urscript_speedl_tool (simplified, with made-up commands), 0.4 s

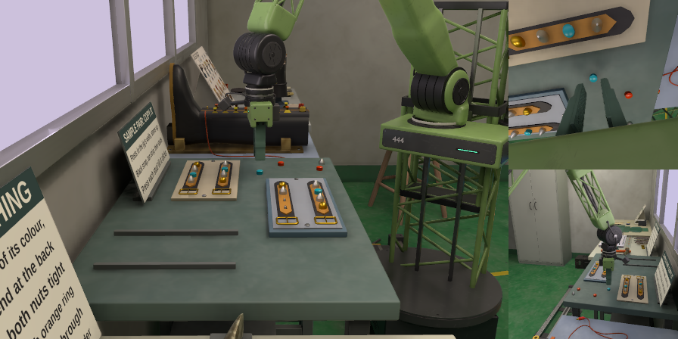R 10 344 1166, 0 100 0, -9 0 100, 26. Base. Camera 1181, 0 30 95, 100 0 0

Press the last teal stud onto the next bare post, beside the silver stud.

speedl(in_tool([0.000, 0.000, 0.077, 0.00, 0.00, 0.00]), a=5)
rq_move(191)
set_base([0.000, 0.000, 0.000])
